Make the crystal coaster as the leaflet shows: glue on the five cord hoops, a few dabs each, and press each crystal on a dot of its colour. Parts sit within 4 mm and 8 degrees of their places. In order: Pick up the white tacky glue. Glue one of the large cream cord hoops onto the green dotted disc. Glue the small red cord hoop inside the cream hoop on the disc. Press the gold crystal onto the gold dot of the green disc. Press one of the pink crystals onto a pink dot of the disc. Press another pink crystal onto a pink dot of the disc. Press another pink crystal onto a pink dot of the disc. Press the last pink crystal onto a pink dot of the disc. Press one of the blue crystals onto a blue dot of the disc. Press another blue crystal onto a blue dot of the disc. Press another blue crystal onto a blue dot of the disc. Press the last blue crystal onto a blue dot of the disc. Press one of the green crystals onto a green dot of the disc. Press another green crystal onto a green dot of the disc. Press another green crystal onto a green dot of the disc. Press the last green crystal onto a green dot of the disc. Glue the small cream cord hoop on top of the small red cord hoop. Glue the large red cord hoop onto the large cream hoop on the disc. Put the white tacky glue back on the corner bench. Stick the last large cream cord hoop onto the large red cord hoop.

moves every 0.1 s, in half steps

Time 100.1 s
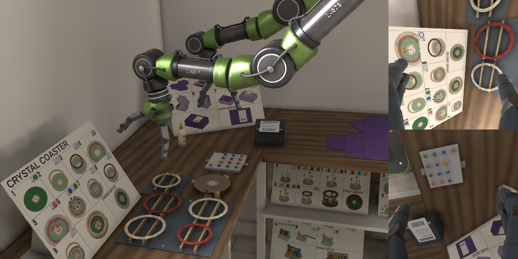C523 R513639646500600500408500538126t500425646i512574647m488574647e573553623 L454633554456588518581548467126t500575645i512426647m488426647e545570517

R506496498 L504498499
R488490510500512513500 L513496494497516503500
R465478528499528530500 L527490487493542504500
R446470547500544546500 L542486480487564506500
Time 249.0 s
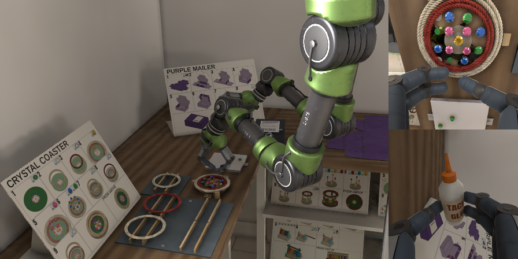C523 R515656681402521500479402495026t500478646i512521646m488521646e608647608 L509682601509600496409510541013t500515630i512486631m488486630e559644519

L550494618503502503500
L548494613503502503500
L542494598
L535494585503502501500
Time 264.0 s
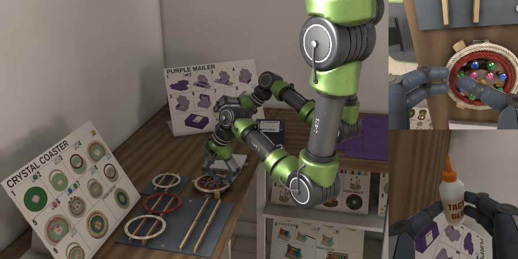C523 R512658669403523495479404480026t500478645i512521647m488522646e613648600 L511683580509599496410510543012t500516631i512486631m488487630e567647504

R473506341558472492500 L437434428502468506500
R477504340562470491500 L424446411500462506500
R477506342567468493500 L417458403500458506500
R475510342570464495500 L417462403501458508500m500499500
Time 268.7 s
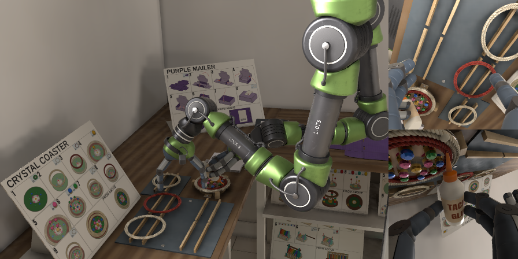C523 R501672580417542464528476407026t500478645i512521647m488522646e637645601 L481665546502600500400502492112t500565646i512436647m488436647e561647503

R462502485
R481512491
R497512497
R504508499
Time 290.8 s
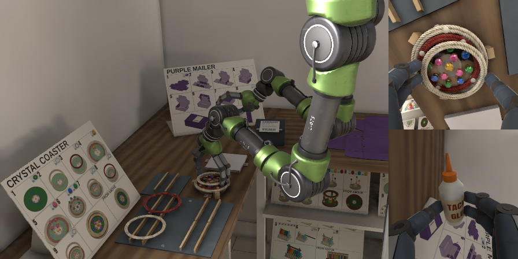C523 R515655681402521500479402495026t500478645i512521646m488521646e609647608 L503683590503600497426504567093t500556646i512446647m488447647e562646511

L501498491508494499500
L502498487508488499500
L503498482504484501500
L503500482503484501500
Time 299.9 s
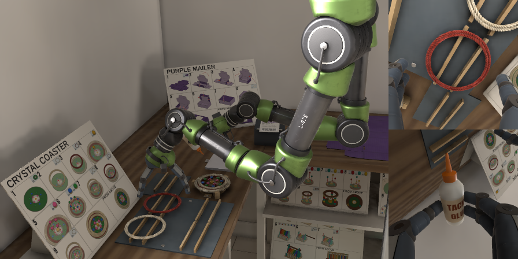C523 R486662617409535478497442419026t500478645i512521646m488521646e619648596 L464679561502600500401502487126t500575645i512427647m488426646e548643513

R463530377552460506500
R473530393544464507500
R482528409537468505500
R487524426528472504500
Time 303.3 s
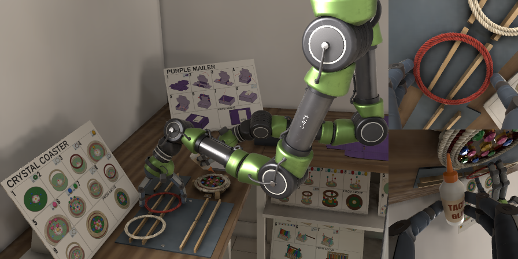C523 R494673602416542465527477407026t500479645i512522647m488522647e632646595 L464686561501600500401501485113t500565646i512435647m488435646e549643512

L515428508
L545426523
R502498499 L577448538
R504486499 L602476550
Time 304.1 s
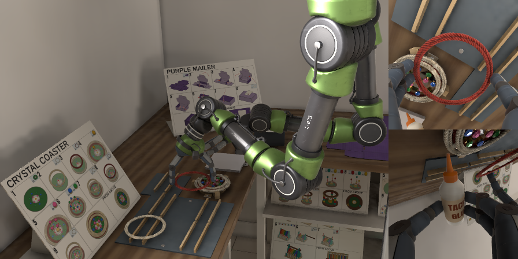C523 R495667609413539470516465408026t500479645i512522646m488522647e631647594 L490675575500600500401500485113t500565646i512435647m488435646e557645513

R518448629444548495500 L597500547
R527456632441548492500 L582500541
R534466634441546492500 L567500533
R538476635440542490500 L542500520
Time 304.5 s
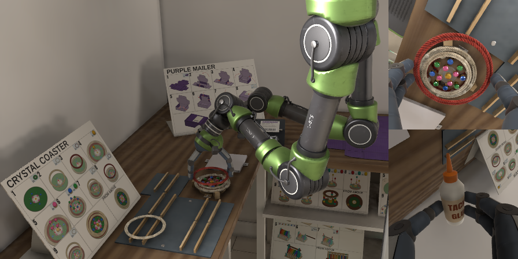C523 R499660632408535482490436424026t500479645i512522646m488522647e625647592 L503676582500600500401500485113t500565646i512435647m488435646e562645513

R543484635441538492500 L521498508
R545488635439534494500 L507498502
R547492634439532498500
R549492634440532504500
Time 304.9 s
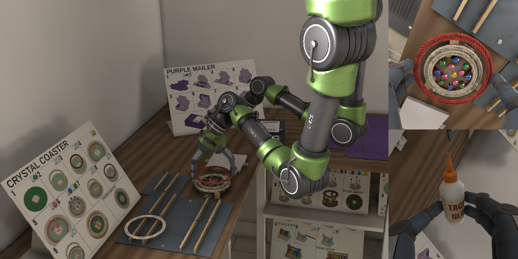C523 R505659652407533488477416451026t500478645i512522646m488522647e616648596 L504676582501600500401501485113t500565646i512435647m488435646e562645513

R549490634442532510500
R550484633443534514500
R550480625449534516500
R538484587464524511500
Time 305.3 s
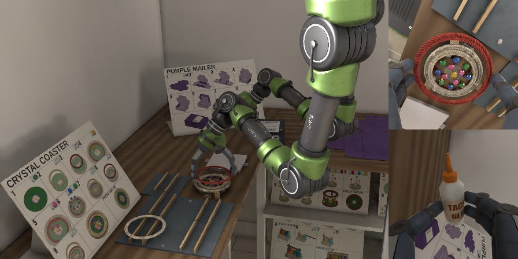C523 R514656678403523498478403489026t500478645i512522646m488522647e609647605 L504676583501600500401501485113t500565646i512435647m488435646e562645513

R521490546
hold
R502496499500502500500
hold
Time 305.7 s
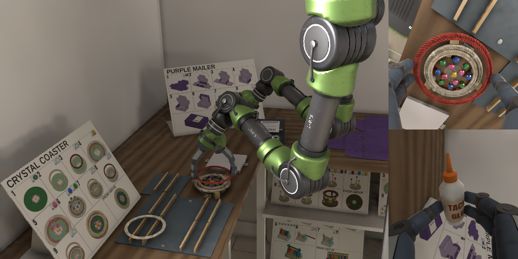C523 R515655681402521500479402495026t500478645i512522646m488522647e608647608 L504676582501600500401501485113t500565646i512435647m488435646e562645513

hold
L500512506
L499524517
L497532524
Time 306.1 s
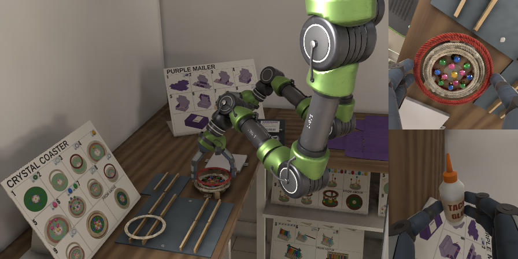C523 R515655681402521500479402495026t500478645i512522646m488522647e608647608 L504678584501600500401501485113t500565646i512435647m488435646e562645514

L495532525
L497528516m500510502
R501498497 L498524507
L502516499
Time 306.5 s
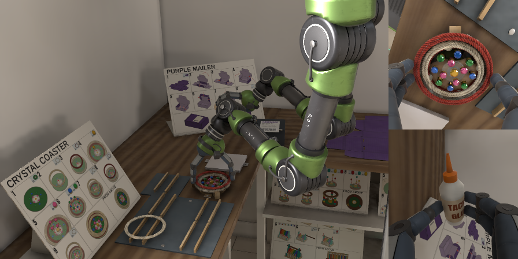C523 R515655681402521500479402495026t500478645i512522646m488522647e608647608 L503683587501600500401501485113t500565646i512435647m488435646e561645516

L501512497
L501508497
L501508497
L501508497
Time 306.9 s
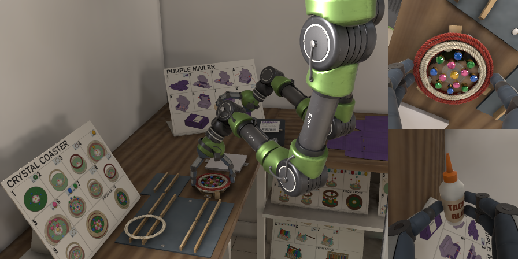C523 R515655681402521500479402495026t500478645i512522646m488522647e608647608 L503684587501600500401501485113t500565646i512435647m488435646e561645515

hold
L501506497
hold
hold
R490504449516490499500 L501504497499498498500t500495501i500504501m500505501
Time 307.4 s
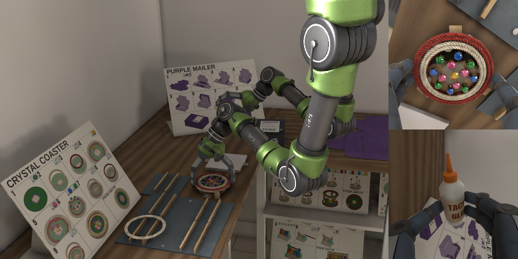C523 R515655681402521500479402495026t500478645i512522646m488522647e608647608 L503685587501600500401500485113t500565645i512435647m488435646e561645515

R483510399533482498500 L501502497t500501500i500501500m500501500
R473512355548474493500 L501500497t500501500i500498500m500498500
R471508343556472491500 L501498496t500502500i500497500m500497500
R469506342564472490500 L501492497t500503500i500496500m500496500
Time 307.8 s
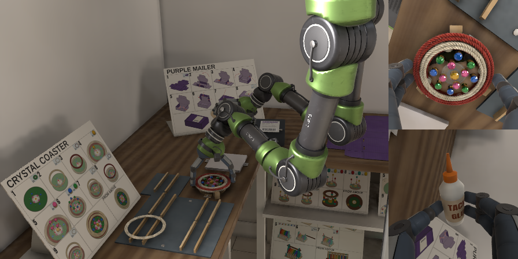C523 R512657665403524494478406475026t500478645i512522646m488522647e615648596 L503685587501600500401501484117t500567645i512434647m488433646e561645516

R469506342568470491500 L501486497t500508500i500493500m500493500
R469510344571468492500 L502478499
R471514343570464497500 L498472494
R474520345569458499500 L476468470
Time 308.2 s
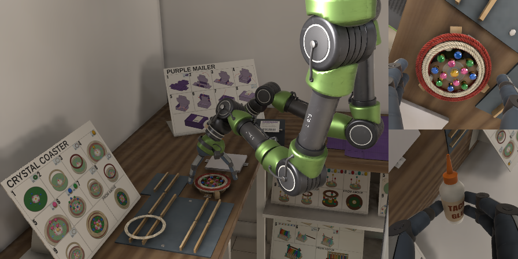C523 R506660636407534489482428433026t500478645i512522646m488521647e628647589 L503682587501600500401501484126t500575645i512426646m488426646e561645516

R478526345566452502500 L452470442
R487528353560450504500 L432480417
R494532363552452506500 L422490405
R502530382544458505500 L416496399
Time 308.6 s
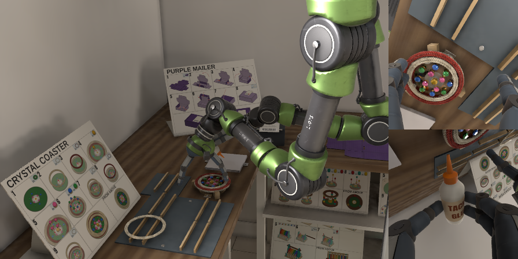C523 R503664611411539477505457410026t500478645i512522646m488521647e638645592 L494678576502600500401502484126t500576645i512426646m488426646e560645512

R506528400535462506500 L416498399
R508520418527468504500 L415498397
R509518434520474504500 L416498399
R506510458513484502500 L416498399
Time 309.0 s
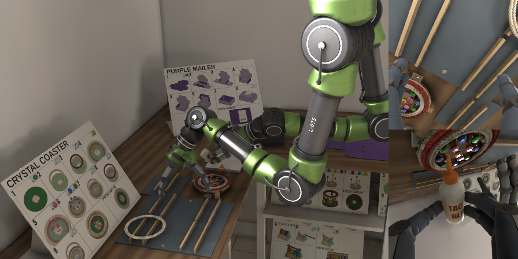C523 R504669596415542467524474406026t500478645i512522646m488521647e642644596 L479678559502600500401502484126t500576645i512426646m488426646e558646507

L417498398
R502500493 L418498400
L421498403
L428500412
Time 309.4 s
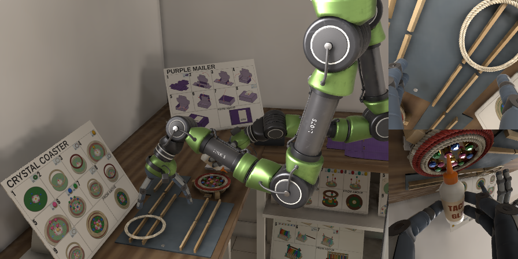C523 R504670593416543465527477406026t500478645i512522646m488521647e642644597 L465678542502600500401502484126t500576645i512426646m488426646e554645505

L438500423
L448506437
L459512450
L475524466
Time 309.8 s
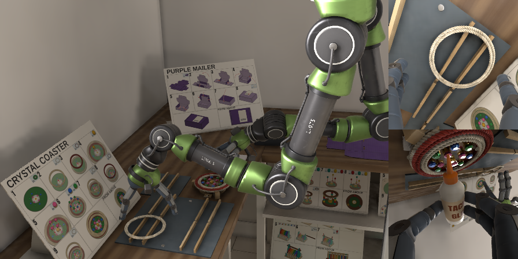C523 R504670593416543465527477407026t500478645i512522646m488521647e642644597 L456679531502600500401502484126t500576645i512426646m488426646e550645503

L488530481
L496524493
hold
hold
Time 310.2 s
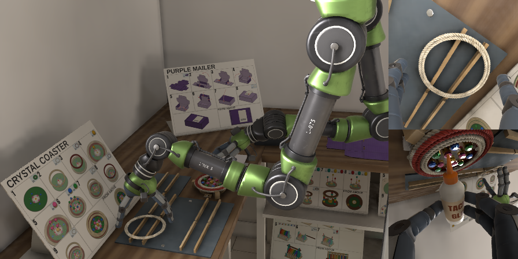C523 R504669593416542465527477407026t500478645i512522646m488521647e642644597 L453683528502600500401502484126t500576645i512426646m488426646e550645503

hold
hold
R499506498
R497514497498498501500
R497518497
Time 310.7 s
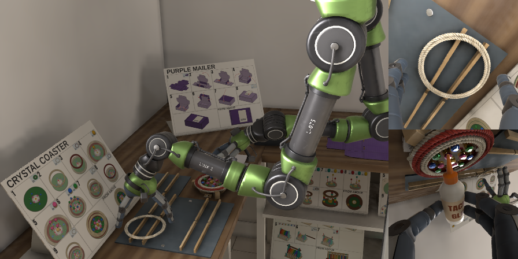C523 R504670593416542465527477407026t500478645i512522646m488521647e642644597 L453683528501600500401501484126t500576645i512426646m488426646e550645503

R497518499
R500512500
R502508499
Rt500507499i500493498m500492497
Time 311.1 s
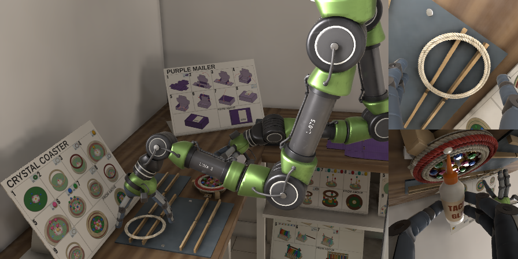C523 R503673593417542464528476407026t500478645i512522646m488521647e641644597 L453683528501600500401501484126t500576645i512426646m488426646e550645503

R501498497
R500490494
R495482485
R484484457
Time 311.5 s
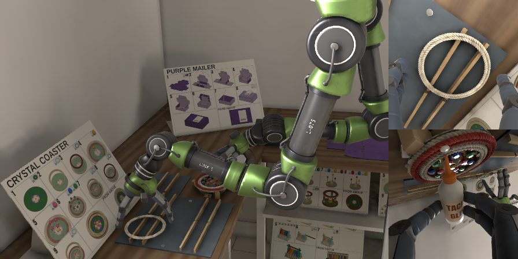C523 R503673592417542464528476407026t500477646i512521646m488520646e641644597 L453683528501600500401501484126t500576645i512426646m488426646e550645503

R471490427
R463496405
R461498403
R474506433
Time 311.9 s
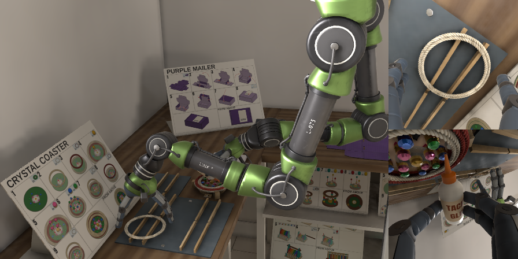C523 R498671579416542465528476407026t500477646i512521646m488520646e633646601 L453683528501600500401501484126t500576645i512426646m488426646e550645503

R490512468
R502514493
hold
hold
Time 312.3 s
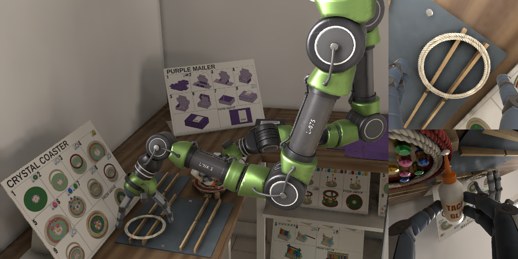C523 R496673575416542464528476407026t500477646i512521646m488520646e631646601 L453683528501600500401501484126t500576645i512426646m488426646e550645503

R500498500
R496492501t500509497i500495498m500494498
R485484507
R459484517
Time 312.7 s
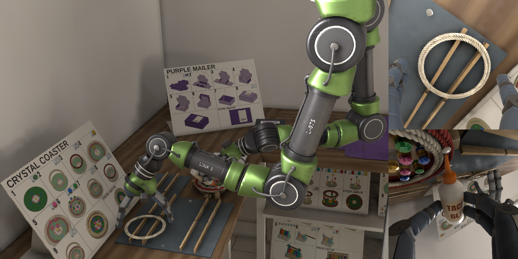C523 R495672575417542464528476407026t500478646i512521646m488521646e630647600 L453683528501600500401501484126t500576645i512426646m488426646e550645503

R429488529
R407494538
R404498541
R434504529
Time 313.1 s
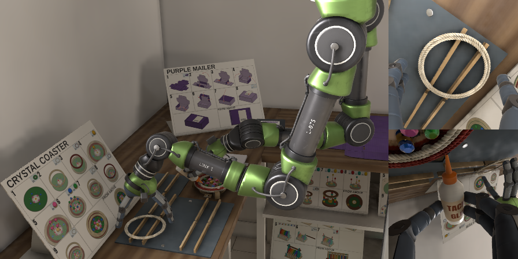C523 R482671580417542464528476407026t500478646i512521646m488521646e619648597 L453683528501600500401501484126t500576645i512426646m488426646e550645503

R471512513
R497512503
hold
hold
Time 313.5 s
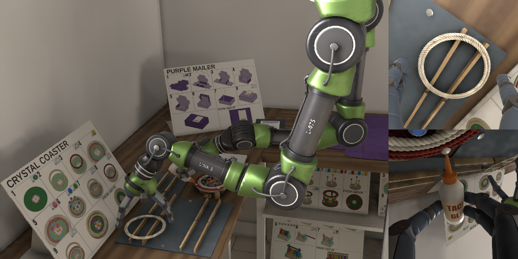C523 R478673582417542464528476407026t500478646i512521646m488521646e615648596 L453683528501600500401501484126t500576645i512426646m488426646e550645503

hold
R504492505
R509484514
R522484543
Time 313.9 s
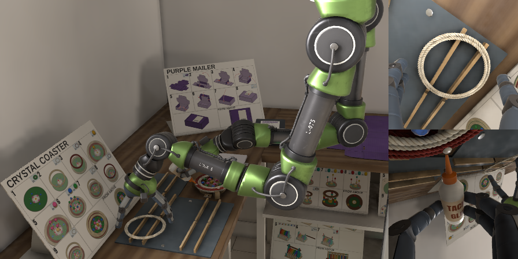C523 R478672583417542464528476407026t500478646i512521646m488521646e616648596 L453683528501600500401501484126t500576645i512426646m488426646e550645503

R533488571
R540494594
R541498596
R530506568
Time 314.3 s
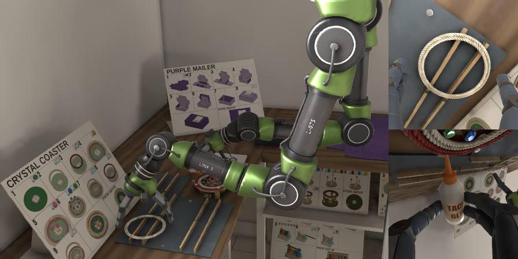C523 R483671594417542464528476407026t500478646i512521646m488521646e621648596 L454683528501600500401501484126t500576645i512426646m488426646e550645503

R516514531
R504512505
hold
hold
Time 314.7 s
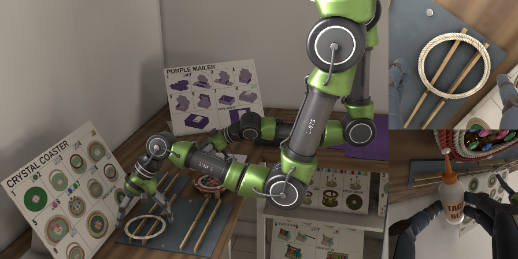C523 R485673600417542464528476407026t500478646i512521646m488521646e623648596 L453683528501600500401501484126t500576645i512426646m488426646e550645503

R502500499
hold
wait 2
R502486499 L502512499t500495500i500504500m500505500
R501476502496502501500 L502524499501502502500t500494500i500505500m500506500
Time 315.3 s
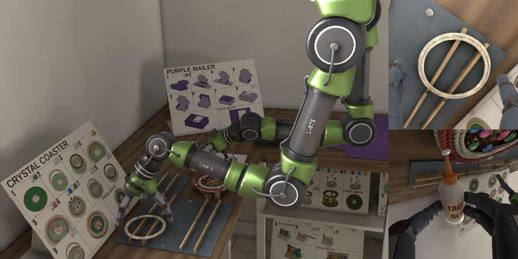C523 R485673600417542464528476407026t500478646i512521646m488521646e623648596 L453684528501600500401501484126t500575645i512427647m488427646e550645503

R493470517477514505500 L502524499t500494500i500505500m500506500
R486472534452526509500 L502514499t500494500i500505500m500505500
R480472548435538512500 Lt500494500i500505500m500506500
R478474555428540512500 Lt500494500i500504500m500506500
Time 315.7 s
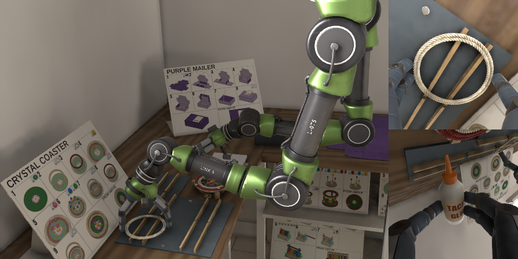C523 R483668604411531467518458411026t500478646i512521646m488521646e622648596 L453687528501600500401501485116t500567645i512434647m488434646e551645502

R479474559426542513500 Lt500499500i500504499m500501500
R482476562425542513500 Lt500496501i500502500m500503501
R483478566425544513500 Lt500492502i500504501m500506502
R484480570426544513500 L502490499t500487503i500506502m500509502
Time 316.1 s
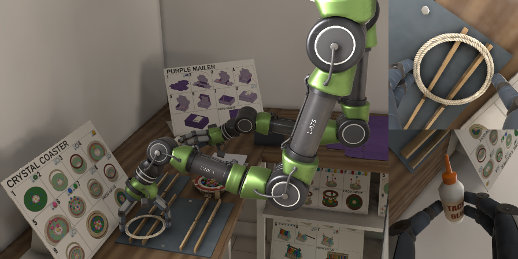C523 R479664615403512480503424435026t500478646i512521646m488521646e619648596 L453687528501600500401501485114t500566645i512435646m488435646e551645502

R487482571426544513500 L505454503i500507502
R489484573426544513500 L512418511i500509502m500511502
R492486574427544515500 L537418539
R491490572427544515500 L565446566
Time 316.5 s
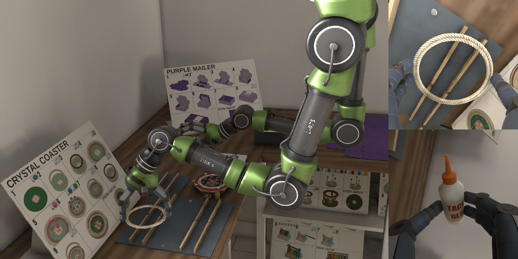C523 R477661626400502500498405467026t500478646i512521646m488521646e615648596 L454679529500600500401500485113t500565645i512435646m488435646e550645503

R493494571425544515500 L587476588
R495496569425542515500 L593490596
R494498567425542515500 L597496600
R492500561425542515500 L596500598
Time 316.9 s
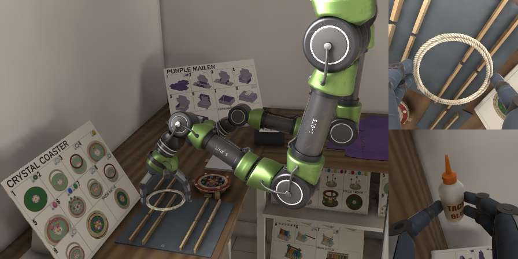C523 R475660640404499528505401515026t500478646i512521646m488521646e611648598 L470674546500600500401500485113t500565645i512435646m488435646e556646505

R489502558426540517500 L596500598
R488504554426540519500 L596500598
R487508552428540523500 L596498598
R487508550426540525500 L594498598
